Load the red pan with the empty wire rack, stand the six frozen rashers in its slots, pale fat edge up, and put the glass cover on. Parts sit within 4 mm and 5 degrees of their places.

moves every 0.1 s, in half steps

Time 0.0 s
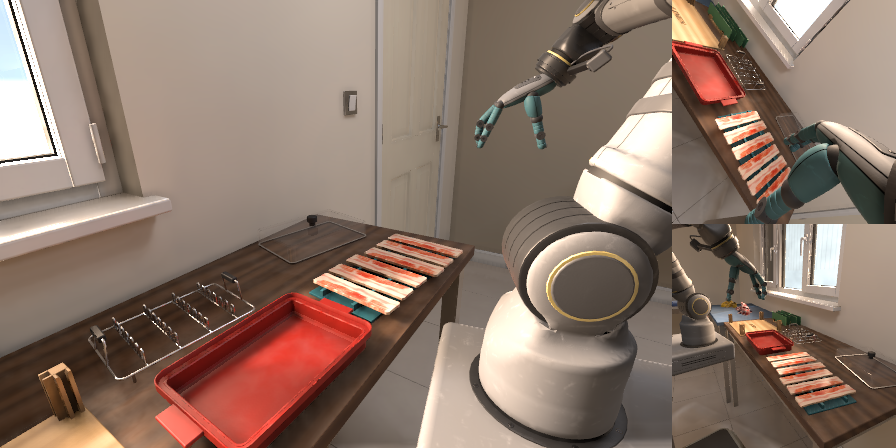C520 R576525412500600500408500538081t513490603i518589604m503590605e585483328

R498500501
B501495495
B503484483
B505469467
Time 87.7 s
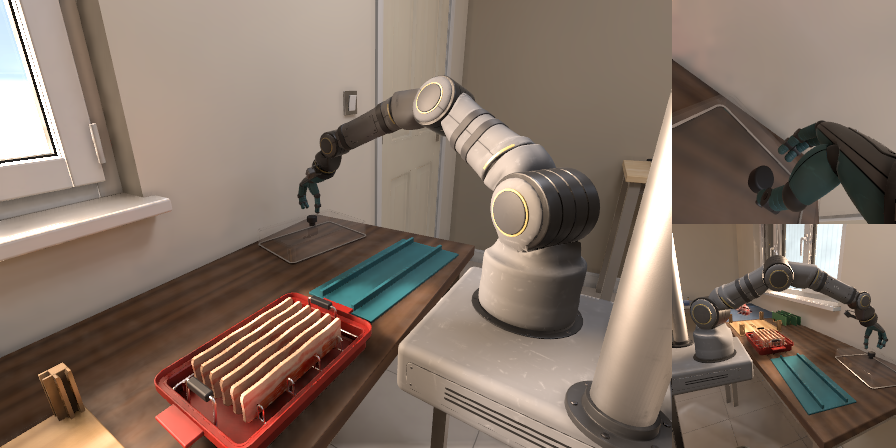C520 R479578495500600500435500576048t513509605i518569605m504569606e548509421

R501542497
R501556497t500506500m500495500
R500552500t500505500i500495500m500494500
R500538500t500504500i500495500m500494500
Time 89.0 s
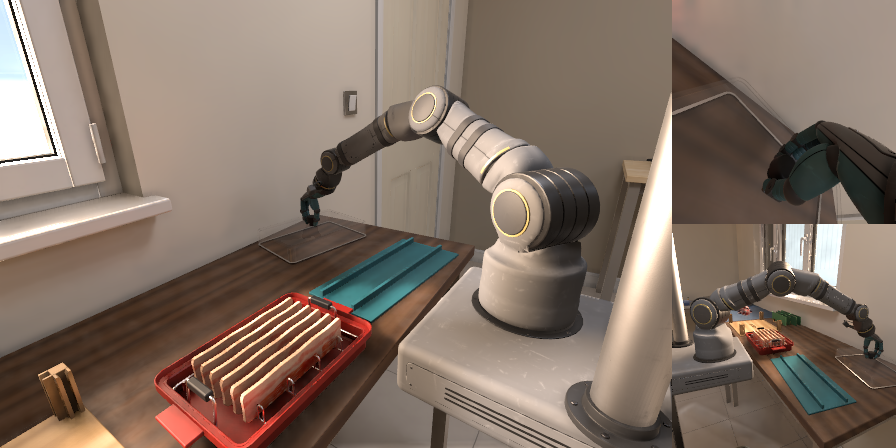C520 R479589495500600500435500576019t513522604i518554605m504553605e547513422

hold
Rm500495498
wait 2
R501496502
R501492502
R499484498
R496472493
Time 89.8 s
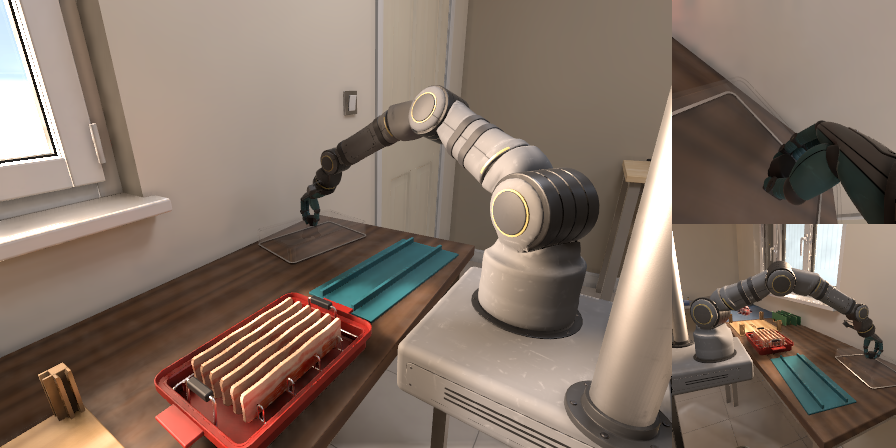C520 R479589495500600500435501576018t513523604i518553605m504553605e547513422

R491448484
R485424474501498502500
R480400461500496500500
R475388447500494500500
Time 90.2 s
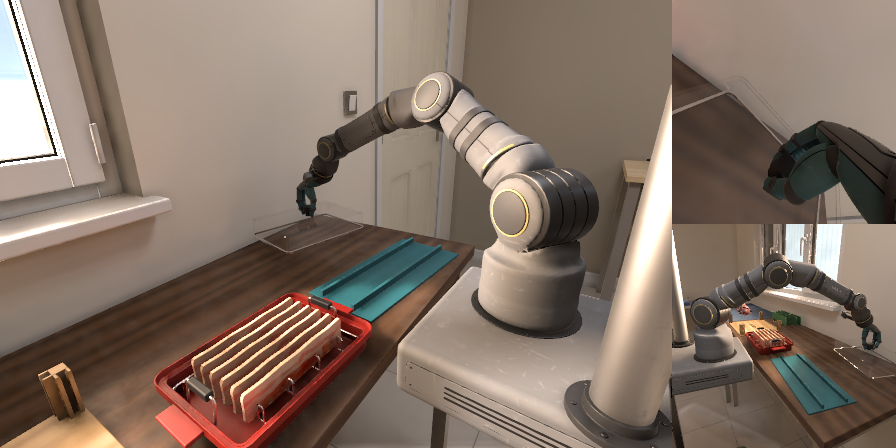C520 R476578491500600500435500576018t513523604i518554605m504553605e547507419

R468398426500494500500
R461416405500494500500
R456446383500494500500
R452466364500494500500
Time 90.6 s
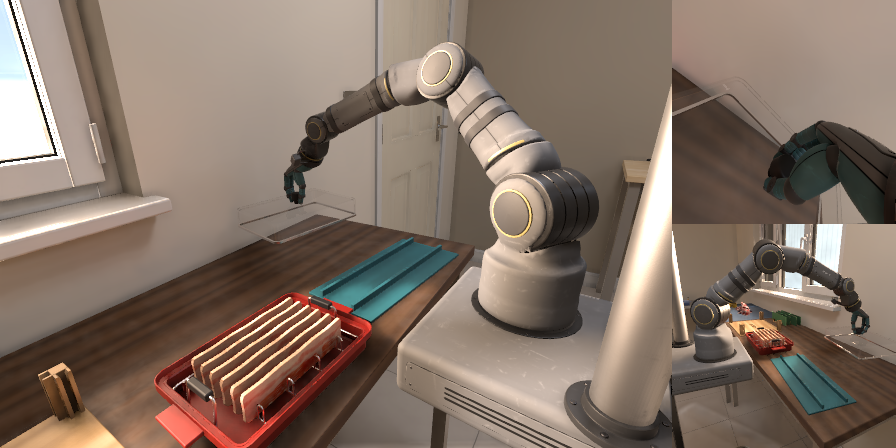C520 R470566476500600500432500573018t513523604i518554605m504553605e547497411

R453484352500494500500
R456490346500492500500
R464494344500492500500
R471494345498492501500e499458428
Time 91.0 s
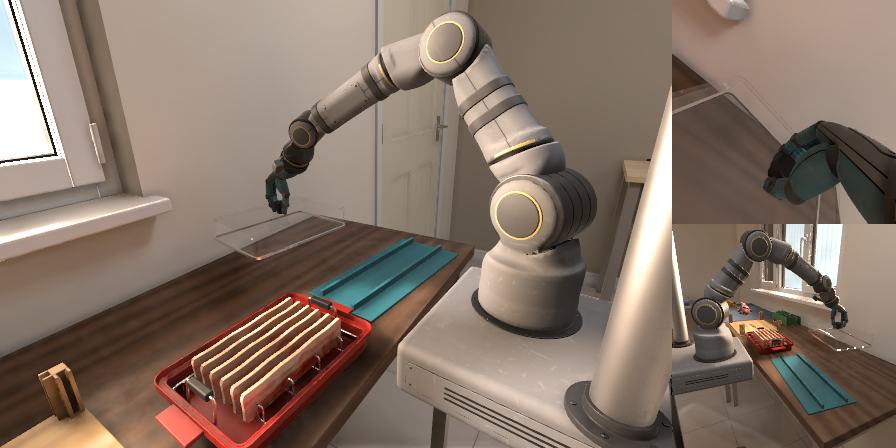C520 R463566452500600501429499571018t513523604i518554605m504553605e545488398

R480494344500494500500e504462429
R486494343499494498500e509466429
R493494342499492498500
R497494342500492500500
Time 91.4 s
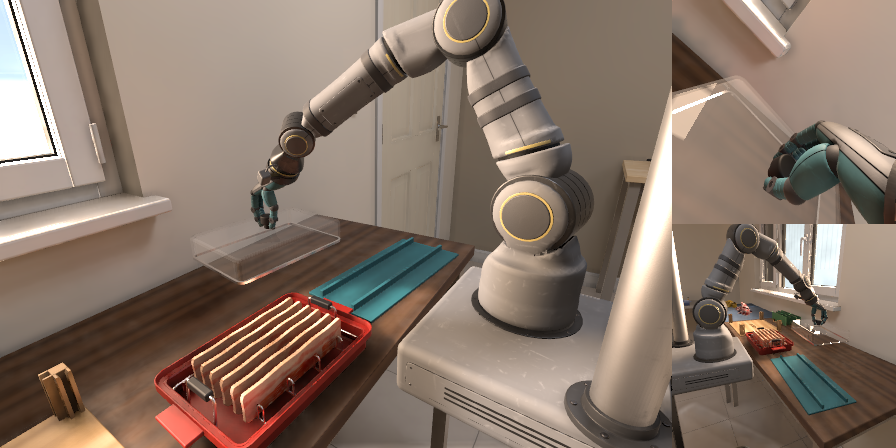C520 R460566427500600500427500568018t513523604i518554605m504553605e546482387

R505494344498492501500
R512494345498492501500
R520494343t502515496i499490497m500494498
R527494341499494498500
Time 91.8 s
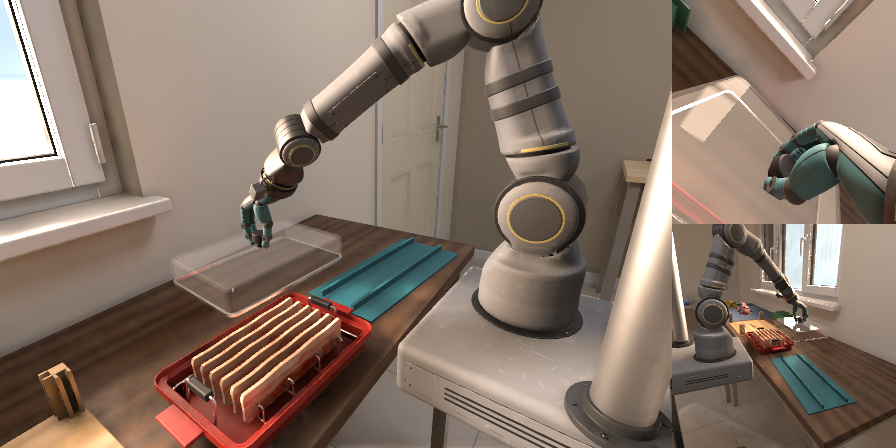C520 R462566402500600500424500565018t513523604i518554605m503553605e550479376

R534494342500494500500
R538494346500492500500
R543496355500492500500
R545500366499492498500
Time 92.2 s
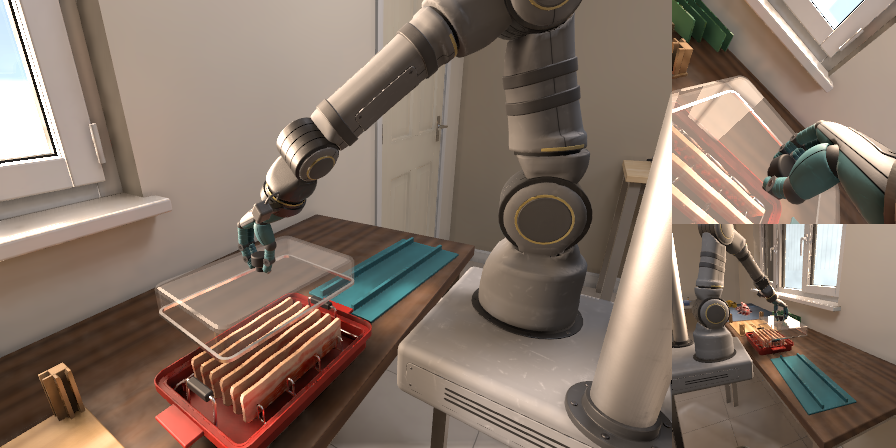C520 R468566378499600500421499562018t514523604i518554605m503552605e556476369

R544504385499494498500
R537506406499494498500
R529504433
R520502457
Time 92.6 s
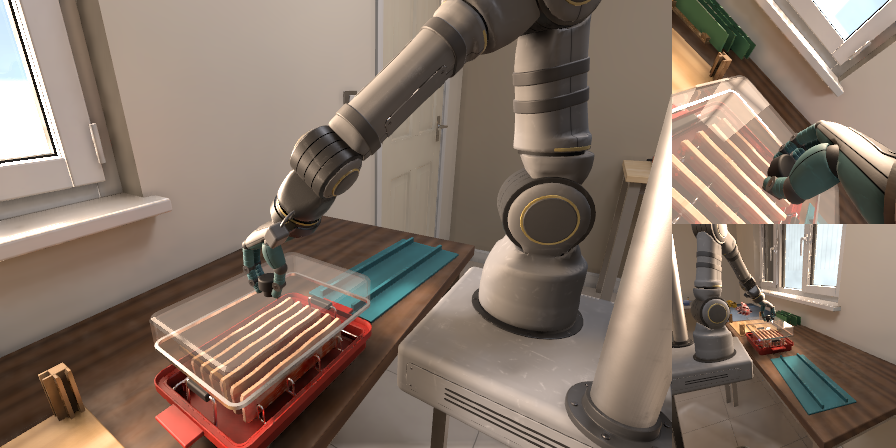C520 R473567363500600500420500559018t514523604i518553605m503552605e559476365

R512500475500498500500
hold
hold
hold
R501494502
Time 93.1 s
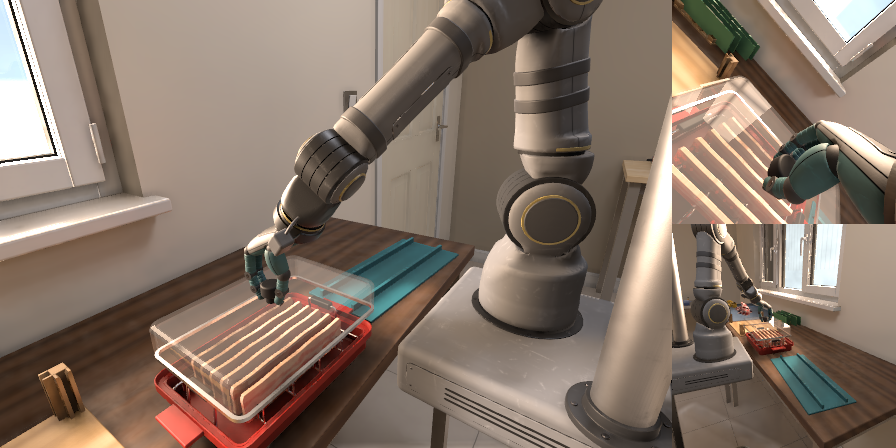C520 R474568360500600500419500559018t514523604i518553605m503552605e559476365

hold
hold
hold
R502494504
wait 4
R497500504497498495500
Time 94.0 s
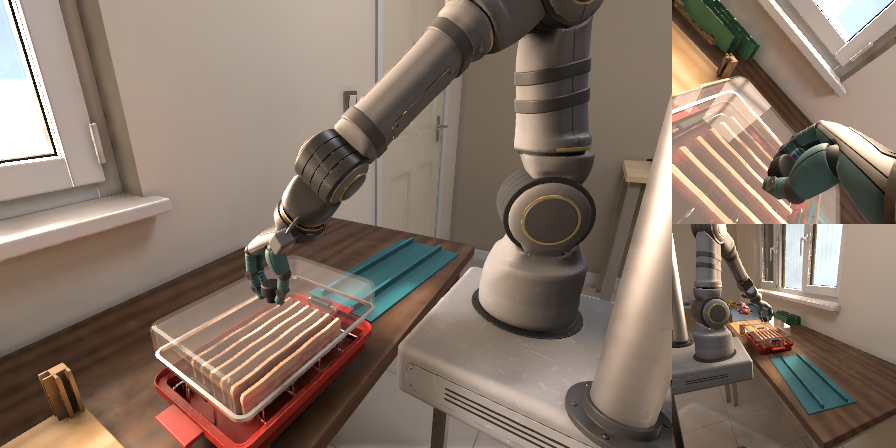C520 R474568361500600500419500559018t514523604i518553605m503552605e560476365

R496508505495496491500
R493516504492496490500
R493522504491498491500
R493524504490500494500
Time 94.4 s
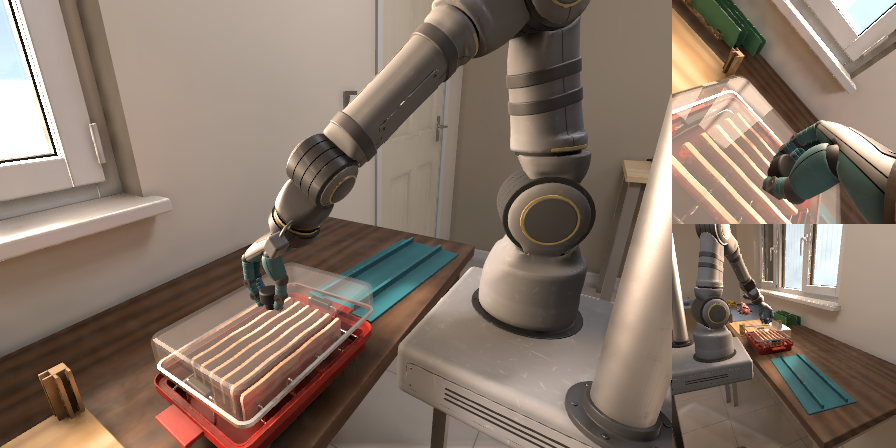C520 R473571361505600496418506557018t514523604i518554605m503552605e557476366

R494524501490500494500
R496520502t500515496i499490497m501494497
R498516501
R503512505
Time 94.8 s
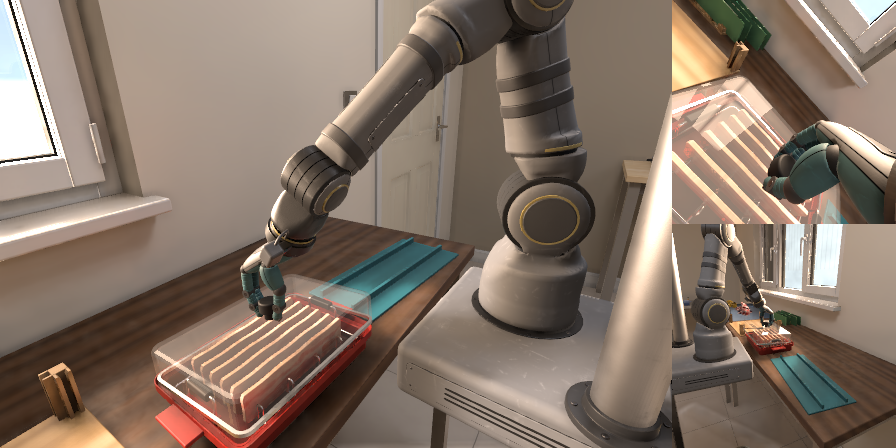C520 R473575361507599493419510557018t513523604i518554605m504552605e553477368

R504510507500502500500
R506508511502502499500
R504506511504504498500
R499506510505502497500
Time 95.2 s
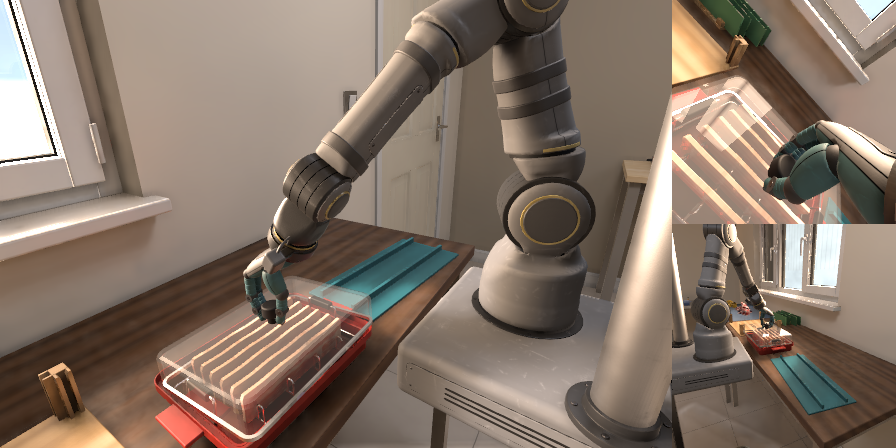C520 R473577362508600494419510558018t513523604i518553605m504552605e551478368

R493504508505502497500
R489502509
R489500509
R489500509503500501500
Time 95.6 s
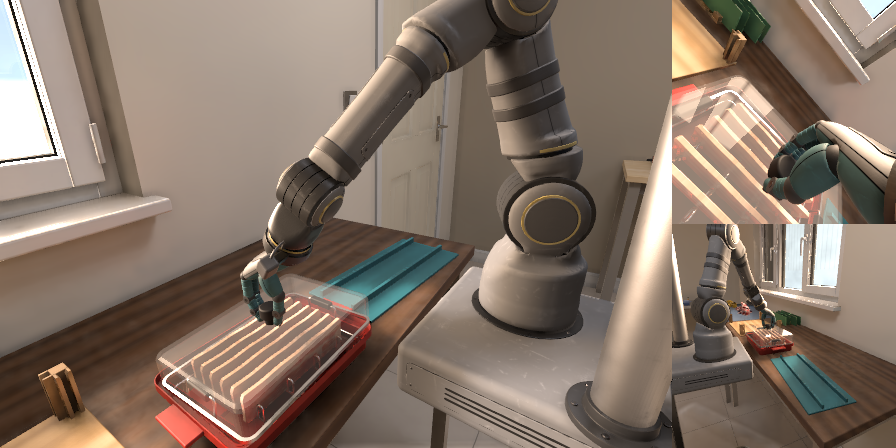C520 R472578363509600496420509559018t513522605i518553605m504552605e549478369

R491500505505500504500
R495504503506500506500
R501504502507500508500
R504506500505500509500
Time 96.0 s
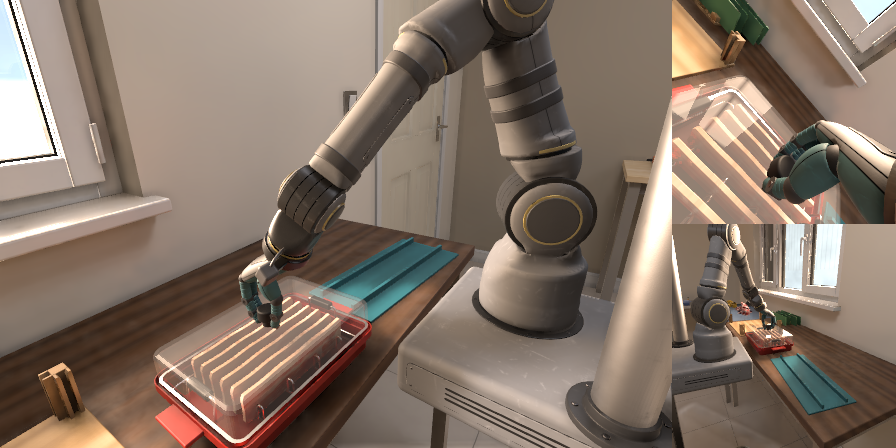C520 R471579363505600499420505559018t514522605i518552605m504551605e547479369

R505504497505500509500i499493498m500496498
hold
Rt501517495
hold
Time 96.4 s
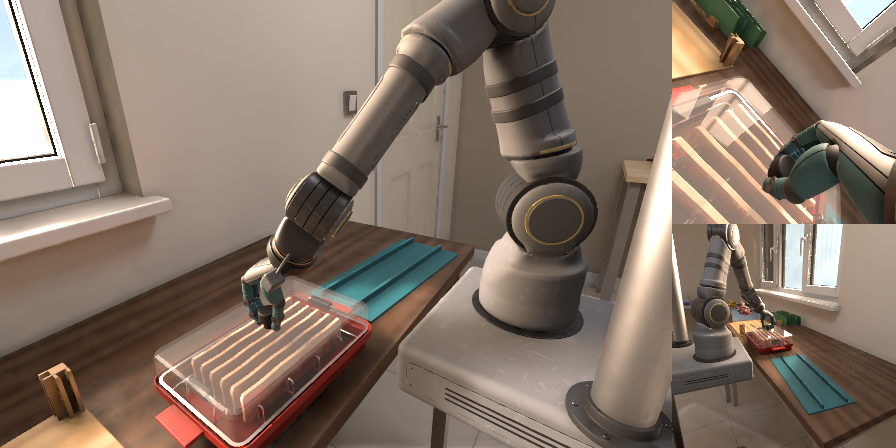C520 R471580362502600500420501559018t513522605i517553605m504552605e547479368

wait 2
R501504502t500508498i500496499m500497499
R501502502t500499500i500499500m500499500
Ri500501500m500501500
R501500502t500498500i500502500m500502500
Rt500498500i500503500m500503500
R501498502t500497500i500503500m500503500
R501488502t500492500i500510500m500511500
